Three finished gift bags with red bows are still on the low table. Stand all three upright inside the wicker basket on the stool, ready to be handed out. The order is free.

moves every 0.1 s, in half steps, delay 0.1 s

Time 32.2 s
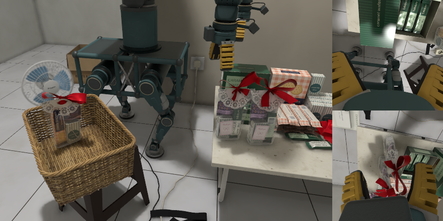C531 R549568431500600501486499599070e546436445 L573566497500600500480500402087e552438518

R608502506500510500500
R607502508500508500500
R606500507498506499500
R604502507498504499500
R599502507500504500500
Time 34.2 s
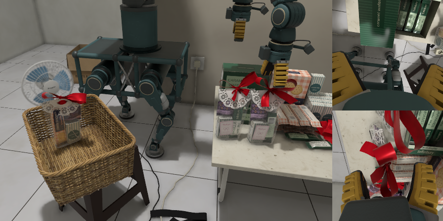C531 R588587434500600500495500600070e560469474 L574566497500600500480500402087e552438518

R500554500
R500546500
R500536500
R500518500
hold
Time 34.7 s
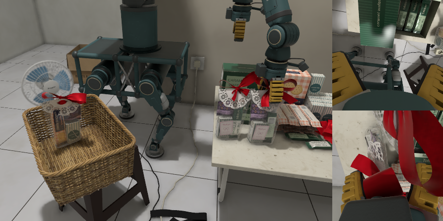C531 R588598434500600500495500600070e558480473 L574566497500600500480500402087e552438518

hold
hold
hold
hold
hold
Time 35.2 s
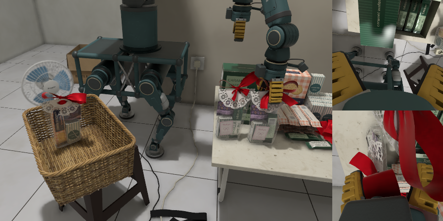C531 R588598434500600500495500600070e558480473 L574566497500600500480500402087e552438518

hold
hold
hold
hold
hold
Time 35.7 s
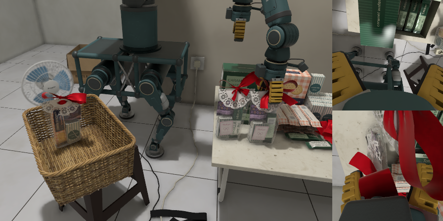C531 R588598434500600500495500600070e558480473 L574566497500600500480500402087e552438518

hold
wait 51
R499502496500500500460
R499502491500500500460
R498500493500500500460
hold
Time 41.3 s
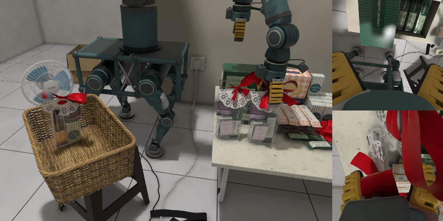C531 R588598433500600500495500600070e557480472 L574566497500600500480500402087e552438518

R500500500500500500460
R500500500500500500460
R498500499500500500490
R500500500500500500490
R500500500500500500494
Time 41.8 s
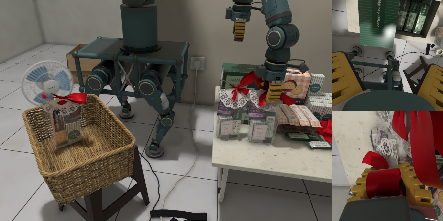C531 R588598433500600500495500600013e557480472 L574566497500600500480500402087e552438518

R500500500500500500493
R500500500500500500477
hold
hold
hold
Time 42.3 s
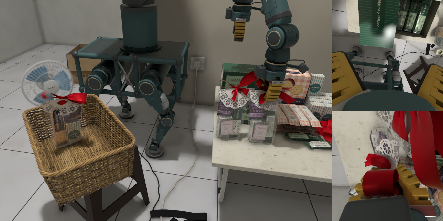C531 R588598433500600500495500600000e557480472 L574566497500600500480500402087e552438518

hold
hold
R500498500
R500492500
R502484501
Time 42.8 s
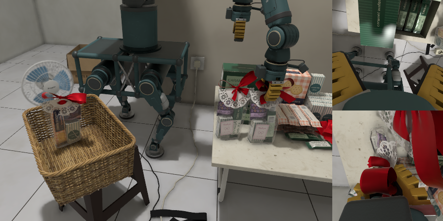C531 R588598433500600500495500600000e557480472 L574566497500600500480500402087e552438518

R502474501
R500462500
R500446500e513450511
R500430500
R500414500
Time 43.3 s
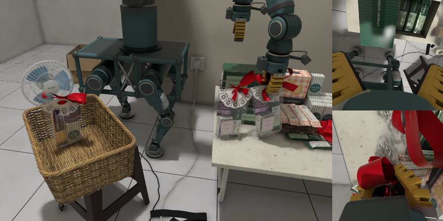C531 R588588433501600500495500600000e560468474 L574566497500600500480500402087e552438518

R501402498
R496398499
R486394497
R465406492
R443422486
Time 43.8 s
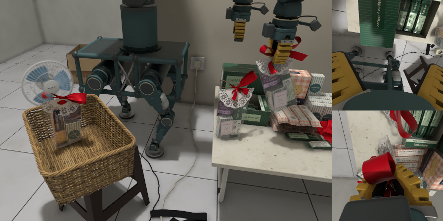C531 R586561432501600499495501600000e560441476 L574566497500600500480500402087e552438518

R422442481501498503500
R408460478501496503500
R399478475500494500500e465448443
R399490475500492500500e459458430
R400496476500490500500e451466417
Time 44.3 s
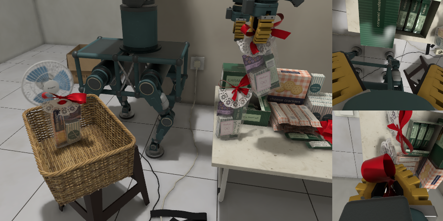C531 R562549427500600500492500600000e550424462 L574566497500600500480500402087e552438518

R399498475500488500500e439468409
R398498477500486500500
R399496475500486500500
R397496474502486501500
R396498476502486501500
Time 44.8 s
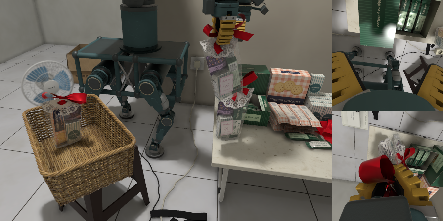C531 R537548421500600499481501598000e534417441 L574566497500600500480500402087e552438518

R400498477500486500500
R397498474500486500500
R399498475500486500500
R399498475500486500500
R399496475500488500500
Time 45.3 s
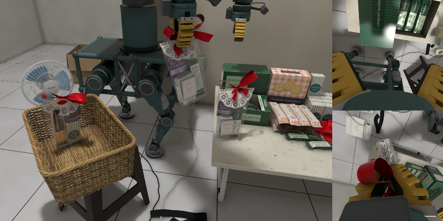C531 R506548413500600500467500594000e498415418 L574566497500600500480500402087e552438518

R394496476500488500500
R396498476500486500500
R398498477500486500500
R399498475500486500500
R397498474500488500500
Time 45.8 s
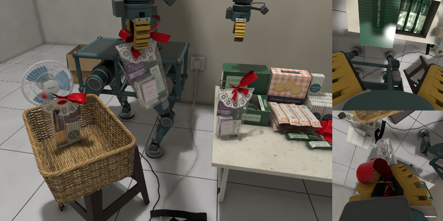C531 R481548407500600500456500590000e478414414 L574566497500600500480500402087e552438518

R396498476500488500500
R400498478500490500500
R400504476500492500500
R404512477500494500500
R418524480
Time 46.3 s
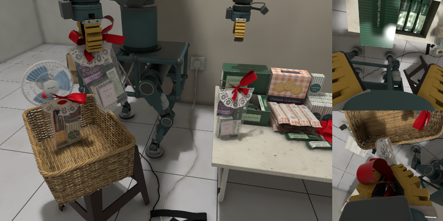C531 R450548400500600500446500584000e454417414 L574566497500600500480500402087e552438518

R438534484
R465536492
R484530497
R494518500
hold
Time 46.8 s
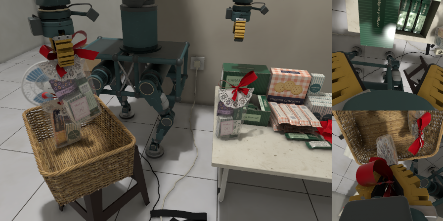C531 R438557397500600500446500584000e446425412 L573566497500600500480500402087e552438518

hold
hold
hold
hold
hold
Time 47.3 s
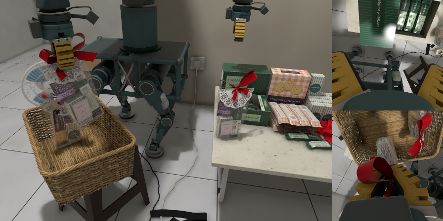C531 R438557397500600500446500584000e446425412 L573566497500600500480500402087e552438518

hold
hold
hold
hold
hold
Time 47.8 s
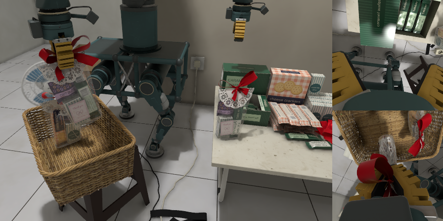C531 R438557397500600500446500584000e446425412 L573566497500600500480500402087e552438518

hold
hold
hold
hold
hold
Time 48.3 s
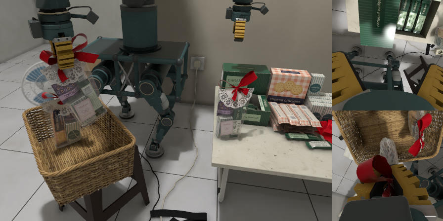C531 R438557397500600500446500584000e446425412 L573566497500600500480500402087e552438518

hold
hold
hold
hold
hold
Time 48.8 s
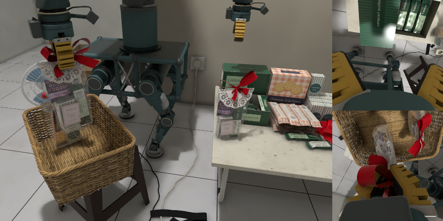C531 R438557397500600500446500584000e446425412 L573566497500600500480500402087e552438518

hold
hold
hold
hold
hold
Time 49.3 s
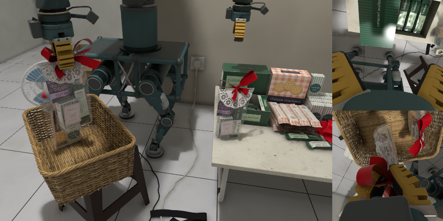C531 R438557397500600500446500584000e446425412 L573566497500600500480500402087e552438518

hold
hold
hold
hold
hold
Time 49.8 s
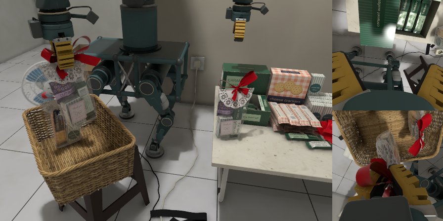C531 R438557397500600500446500584000e446425412 L573566497500600500480500402087e552438518

hold
hold
hold
hold
hold
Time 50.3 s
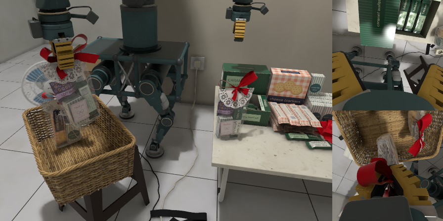C531 R438557397500600500446500584000e446425412 L573566497500600500480500402087e552438518

hold
hold
hold
hold
hold
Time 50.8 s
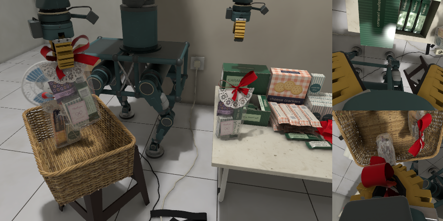C531 R438557397500600500446500584000e446425412 L574566497500600500480500402087e552438518

hold
hold
hold
hold
hold
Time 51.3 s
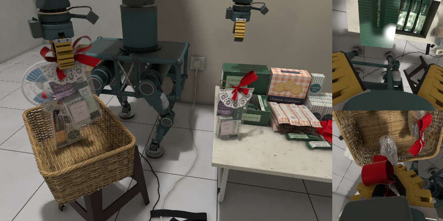C531 R438557397500600500446500584000e446425412 L573566497500600500480500402087e552438518

hold
hold
R501520498
R501544498
R501564498
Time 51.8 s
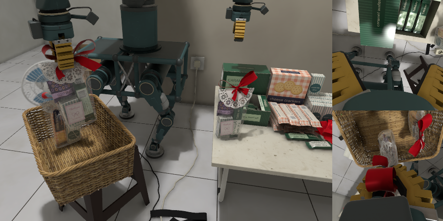C531 R438560397500600500446500584000e445430411 L574566498500600500480500402087e552438518

R500572500500500500500
R500574500
R500574500
R500570500500500500500
R499564502
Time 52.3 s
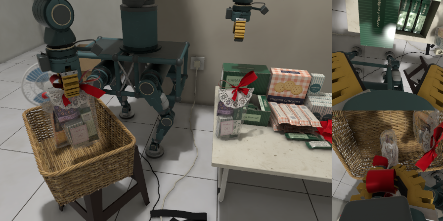C531 R438580397500600500446500584000e443450408 L574566497500600500480500402087e552438518

R499552502
R500534500
R500524500
R500524500500500500540
R500514500500500500540
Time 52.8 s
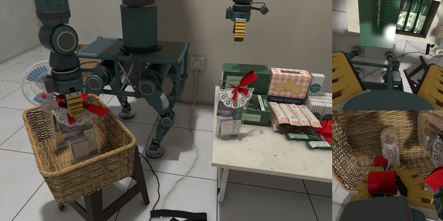C531 R438592397500600500446500584000e442460407 L574566498500600500480500402087e552438518

R502504501500500500540
R500500500500500500540
R500500500500500500540
R500502500500500500531
hold
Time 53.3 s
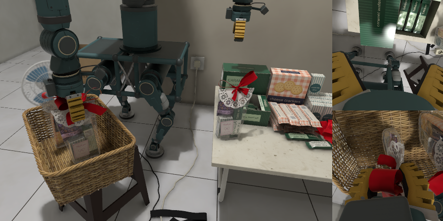C531 R438593397500600500446500584046e443461407 L574566497500600500480500402087e552438518

R500500500
hold
hold
hold
hold
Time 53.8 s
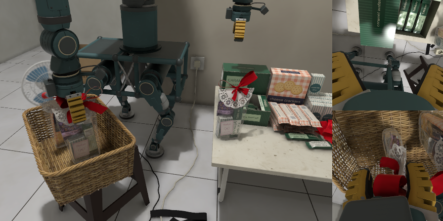C531 R438593397500600500446500584054e443461407 L574566497500600500480500402087e552438518

hold
hold
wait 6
R500480500
R500458500
R500444500
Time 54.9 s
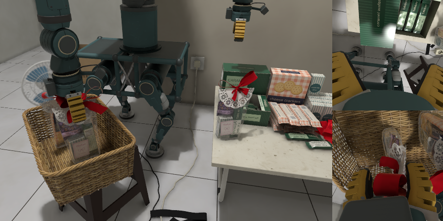C531 R438590397500600500446500584054e443456407 L574566497500600500480500402087e552438518

R500436500
R504418499
R513408505
R544422513500502500500
R576448525500506500515
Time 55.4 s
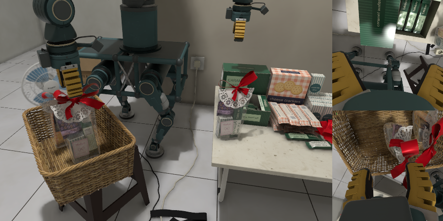C531 R440569398500600500446500584054e446435409 L574566498500600500480500402087e552438518

R595474531502508501500
R601492533502510501500
R604502535500514500500
R605506533500514500500
R605506533501514498500
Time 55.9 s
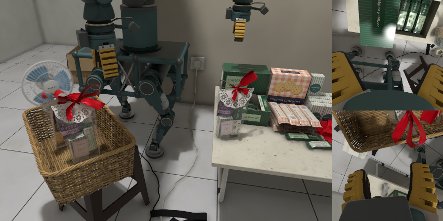C531 R467565406500600500455500589070e463432407 L573566497500600500480500402087e552438518

R606506535501514498500
R604504535500516500500
R604504535500516500500
R601506531500514500500
R601506533500514500500
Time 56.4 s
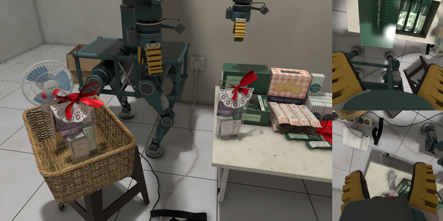C531 R493566415500600500466500594070e478434406 L574566497500600500480500402087e552438518

R605504533500514500500e571516508
R605504533500514500500
R601504531500514500500
R601504533500514500500
R603504534500514500500
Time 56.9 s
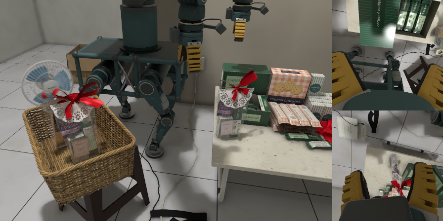C531 R524567424500600500481500598070e503439410 L574566497500600500480500402087e552438518

R604506535500514500500e566520523
R603506532500514500500
R601504531498512499500
R601504533498508499500
R595504531501506498500
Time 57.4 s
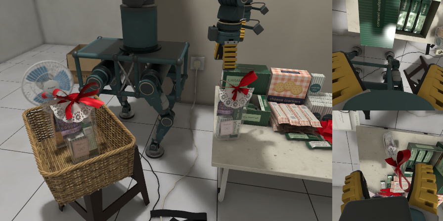C531 R552569434500600500493500600070e520445418 L574566497500600500480500402087e552438518

R572502523
R550502515500502500500
R526502509
hold
hold
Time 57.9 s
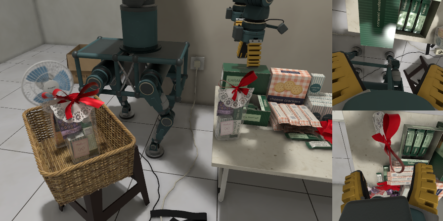C531 R567570439500600500496500600070e526449421 L574566498500600500480500402087e552438518

hold
R500500500
R498502499
R487516502500496500500
R476534502500492500500
R478554503500492500500e503544499
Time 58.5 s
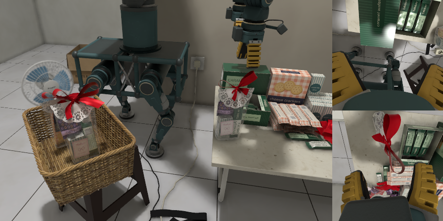C531 R565572439500600500494500600070e526451421 L574566497500600500480500402087e552438518

R485568501501492498500e504558499
R491572501500494500500e505564504
R498566499
R500560500
R500556500
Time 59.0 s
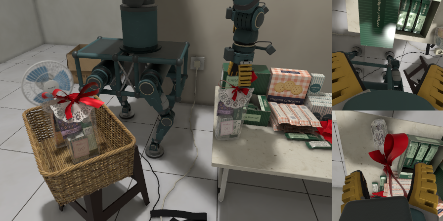C531 R562590439500600500489500599070e528467422 L573566498500600500480500402087e552438518

R500546500
R500534500
R500520500
hold
hold
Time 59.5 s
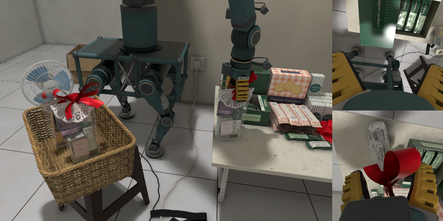C531 R562599439500600500489500599070e528475424 L574566497500600500480500402087e552438518

hold
R502498501500500500460
R502496501500500500460
R500498500500500500460
hold
hold
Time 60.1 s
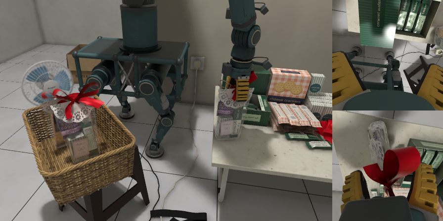C531 R562599439500600500489500599070e528474424 L574566497500600500480500402087e552438518

hold
hold
R500500500500500500460
R500500500500500500490
R500500500500500500490
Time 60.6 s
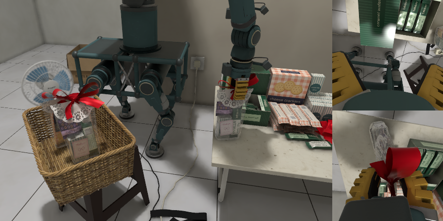C531 R562599439500600500489500599030e528474424 L574566497500600500480500402087e552438518

R500500500500500500490
R500500500500500500490
R500500500500500500490
R500500500500500500490
R500500500500500500490
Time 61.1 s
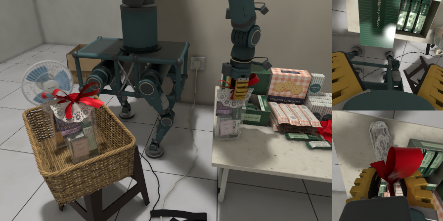C531 R562599439500600500489500599023e528474424 L574566497500600500480500402087e552438518

R500500500500500500490
R500500500500500500490
R500500500500500500490
R500500500500500500491
R500500500500500500491
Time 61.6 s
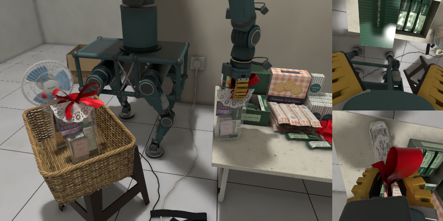C531 R562599439500600500489500599018e528474424 L574566497500600500480500402087e552438518

R500500500500500500491
R500500500500500500495
hold
hold
hold
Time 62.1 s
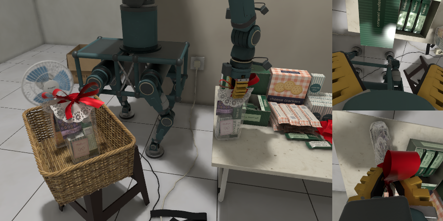C531 R562599439500600500489500599001e528474424 L574566497500600500480500402087e552438518

hold
hold
hold
hold
hold
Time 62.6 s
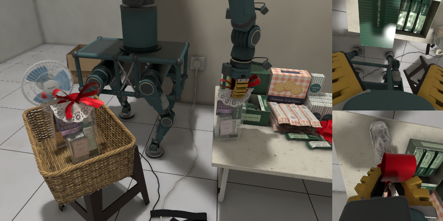C531 R562599439500600500489500599001e528474424 L574566497500600500480500402087e552438518

hold
hold
hold
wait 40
R500492500
R499482502
